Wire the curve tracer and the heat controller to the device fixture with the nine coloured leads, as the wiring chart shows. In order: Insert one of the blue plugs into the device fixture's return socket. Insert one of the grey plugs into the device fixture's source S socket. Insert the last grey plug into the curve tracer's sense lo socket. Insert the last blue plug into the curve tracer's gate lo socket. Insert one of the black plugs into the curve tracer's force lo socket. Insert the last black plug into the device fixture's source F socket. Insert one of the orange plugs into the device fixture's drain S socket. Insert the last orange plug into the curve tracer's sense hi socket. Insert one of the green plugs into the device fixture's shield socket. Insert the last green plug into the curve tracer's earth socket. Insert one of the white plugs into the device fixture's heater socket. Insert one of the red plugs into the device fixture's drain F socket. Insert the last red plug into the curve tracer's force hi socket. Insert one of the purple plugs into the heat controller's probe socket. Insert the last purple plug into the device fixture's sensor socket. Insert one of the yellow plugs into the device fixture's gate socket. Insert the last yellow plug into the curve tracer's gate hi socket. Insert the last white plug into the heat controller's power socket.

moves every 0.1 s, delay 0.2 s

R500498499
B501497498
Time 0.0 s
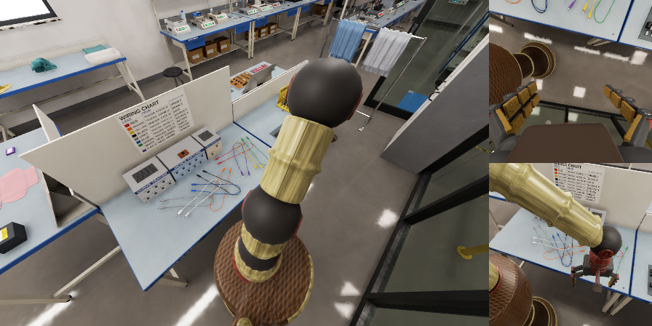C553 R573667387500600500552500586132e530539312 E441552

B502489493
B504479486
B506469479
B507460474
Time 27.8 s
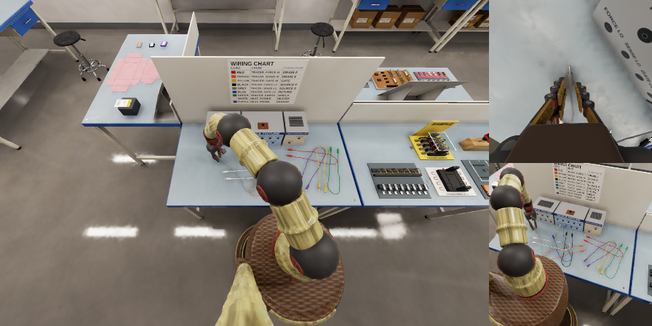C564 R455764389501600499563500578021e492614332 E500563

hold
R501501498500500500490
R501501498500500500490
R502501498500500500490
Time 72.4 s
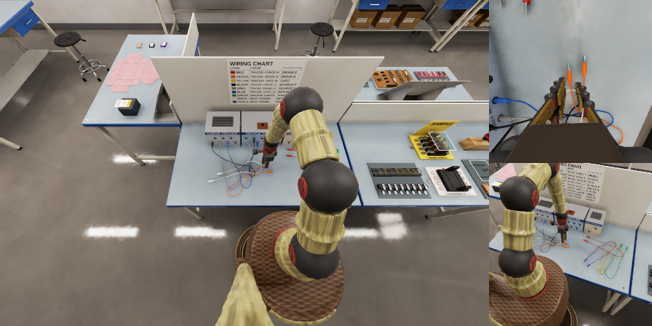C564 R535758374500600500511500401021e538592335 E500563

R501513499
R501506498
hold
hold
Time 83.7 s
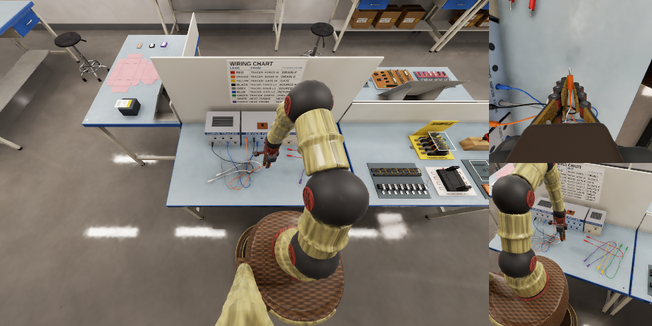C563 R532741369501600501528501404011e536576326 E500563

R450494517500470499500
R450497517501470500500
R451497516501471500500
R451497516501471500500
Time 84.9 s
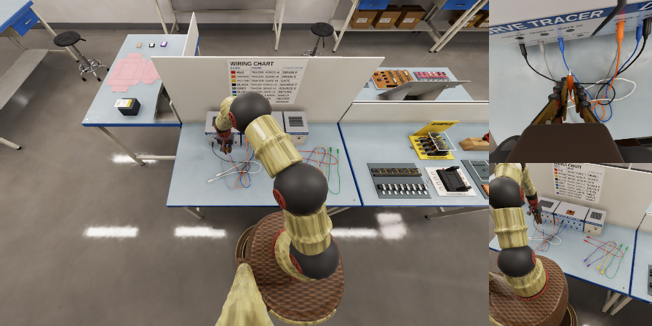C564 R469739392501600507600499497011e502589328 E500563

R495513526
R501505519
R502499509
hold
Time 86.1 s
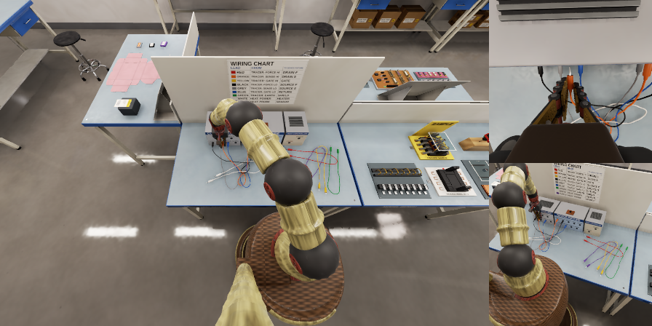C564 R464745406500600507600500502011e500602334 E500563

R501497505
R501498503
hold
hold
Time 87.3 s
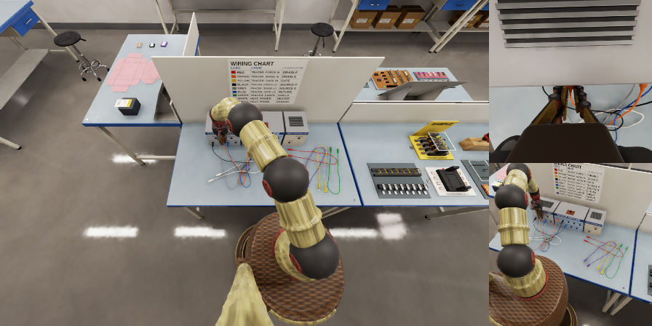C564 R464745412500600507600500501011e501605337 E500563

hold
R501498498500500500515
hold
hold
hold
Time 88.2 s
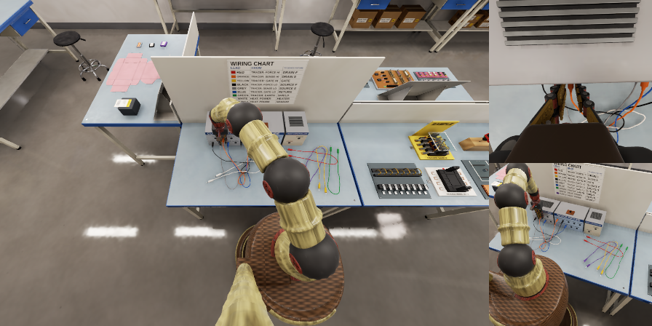C564 R464745411500600508600500501026e501605336 E500563

R501492495
R501482489
R508475482
R521476475
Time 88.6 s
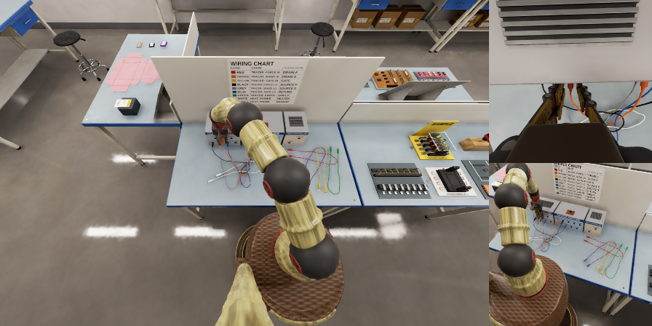C564 R464743410500600508600500501026e501601334 E500563

R536483477
R549492487
R556500495498501500500
R557503499498502500500
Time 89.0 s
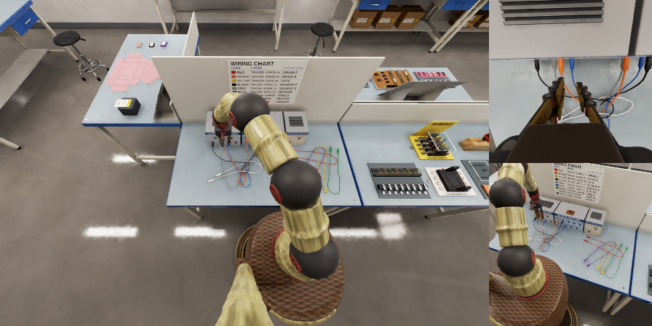C564 R475735402500600509600500502026e509588331 E500563

R557503500499502500500
R556501499499503499500
R557501499
R557501499500502499500
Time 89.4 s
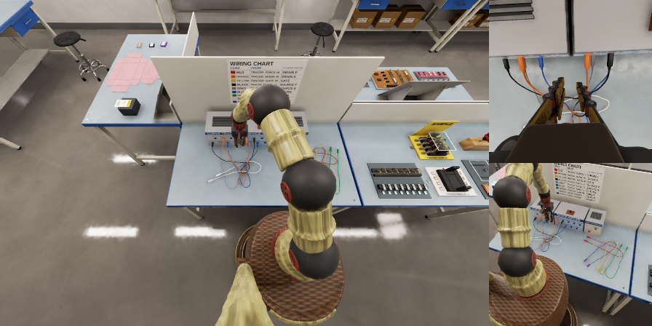C564 R499737401499600506600501499026e521585333 E500563

R557502499499503500500
R557502500499503500500
R557502500499502499500
R557502500500502499500
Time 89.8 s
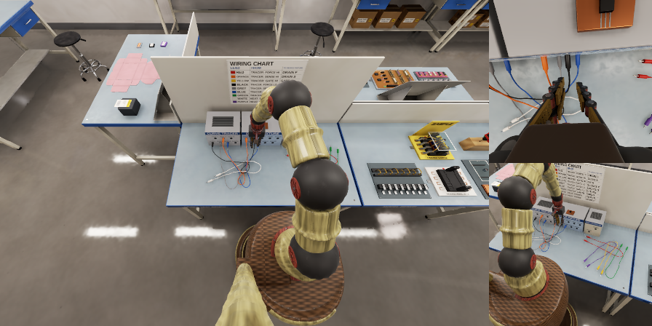C564 R523738401499600505600501495026e535585335 E500563

R557501499500503499500
R557501499499503499500
R557502499499502499500
R557502500500502499500
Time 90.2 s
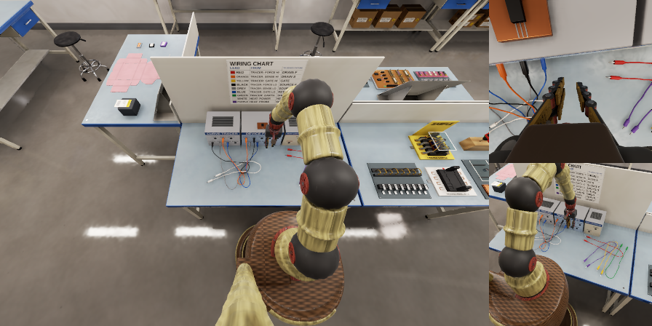C564 R547739401500600504600501491026e549585336 E500563

R557502500500503499500
R557502499499503500500
R557502499499503500500
R557502500
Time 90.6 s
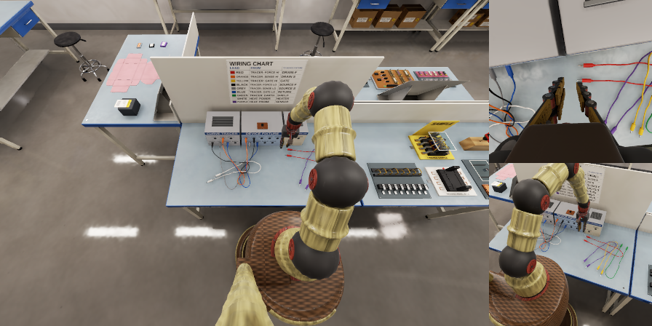C564 R571741402500600503599500488026e563588337 E500563

R556502499500502499500
R556501499499503499500
R555501500499503499500
R555502500500502499500
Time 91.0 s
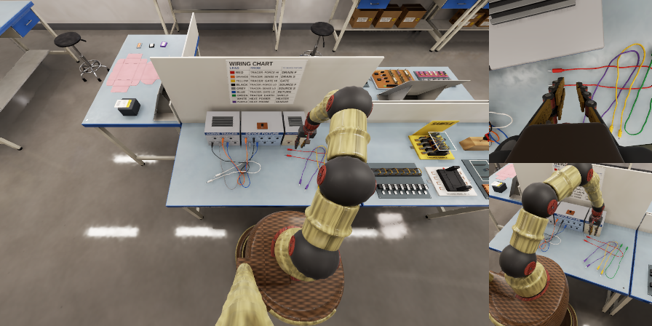C564 R595743402499600502599501484026e577593336 E500563

R555502499500502499500
R555501500500503499500
R555502499499503499500
R555502499499502499500
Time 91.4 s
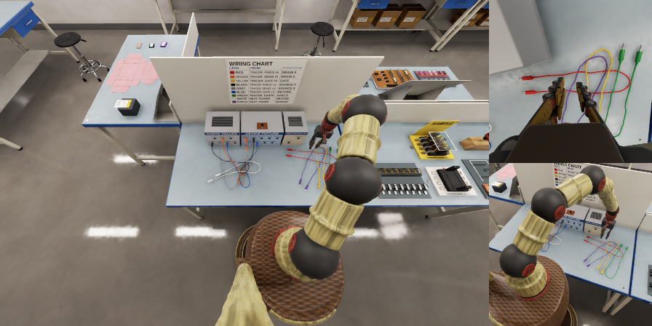C564 R620744402499600501598501481026e590600335 E500563

R555502499500502499500
R555502500
R551503499500501499500
R546505499500501499500
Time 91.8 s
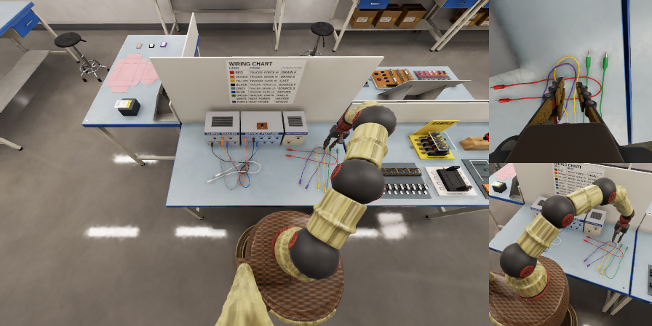C564 R644746402499600500597501477026e603611333 E500563

R536507499
R524507499
R511505499
R503501499
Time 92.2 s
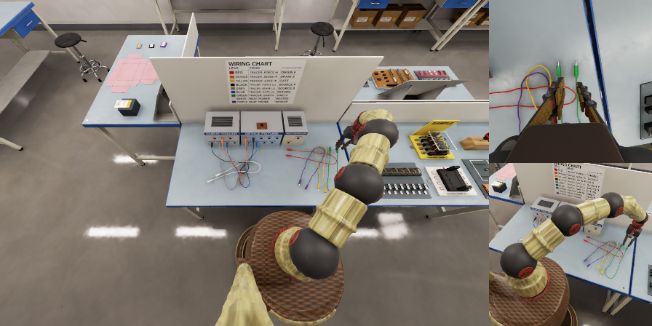C564 R662750403499600499597501476026e610623332 E500563

hold
hold
hold
hold
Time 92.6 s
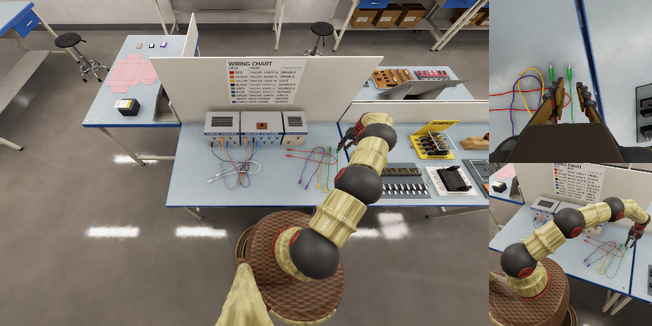C564 R664751403500600500597500476026e611624332 E500563

hold
R498497499
R497497499
hold
hold
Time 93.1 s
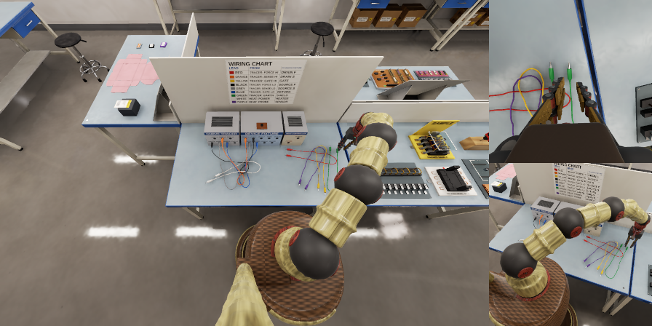C564 R664751403500600500597500476026e610623332 E500563

hold
R499507499500500500495
R498518499
R498527499500499500500
R498527499
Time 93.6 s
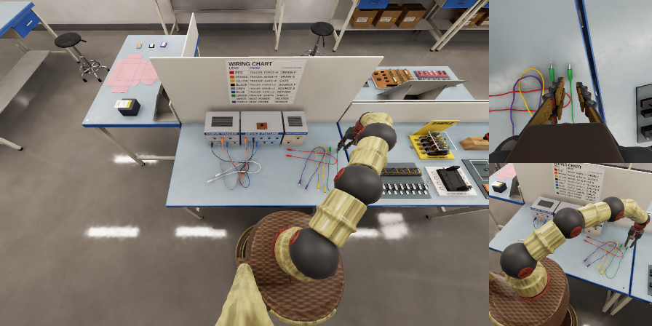C564 R664753403500600500597500476026e611627333 E500563

R498523498
R499515499
R499505498
R498500498
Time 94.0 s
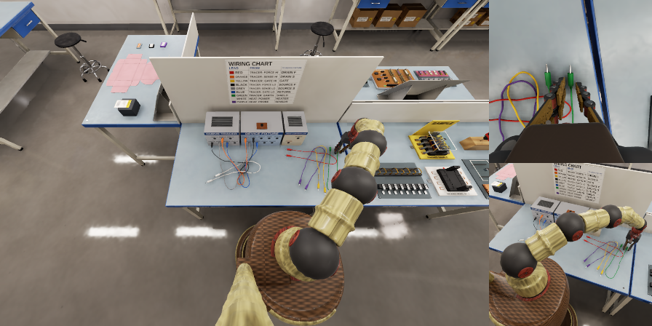C564 R663765403500600499597500477021e611637333 E500563

R498500498500500500479
hold
hold
hold
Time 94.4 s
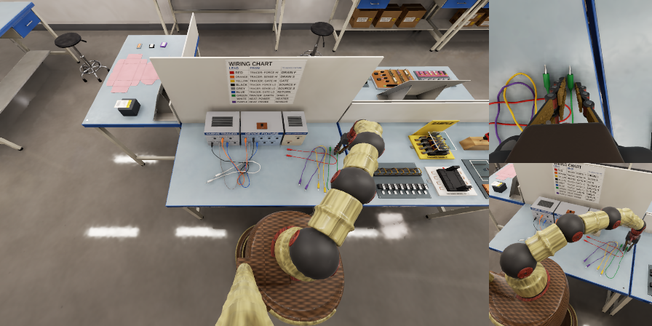C564 R664766403500600500597500477015e611638333 E500563

hold
hold
hold
hold
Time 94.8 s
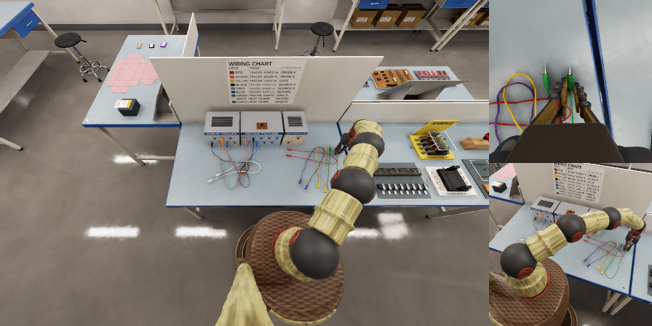C564 R664766403500600500597500477011e611637333 E500563

hold
hold
R496487496
R492476494
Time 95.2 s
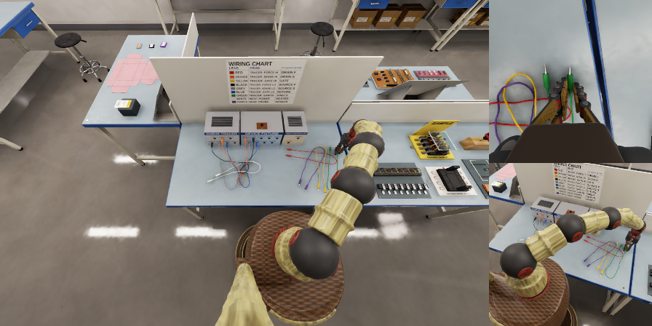C564 R664766403500600500597500477011e611637333 E500563

R478467494501499500500
R461469492
R451475493499498500500
R447482495499498500500
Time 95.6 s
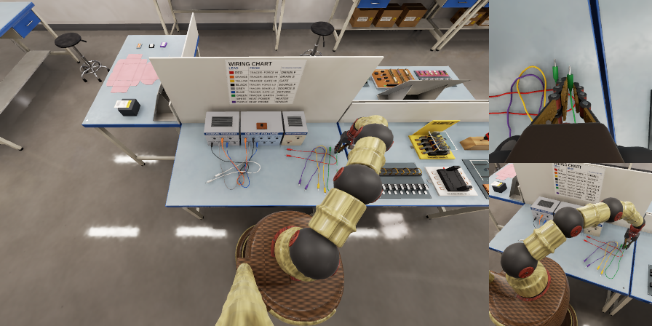C564 R654755401500600501598500478011e606619332 E500563

R445488496499498501500
R445489496499497501500
R446489495500497501500
R445488495500497501500
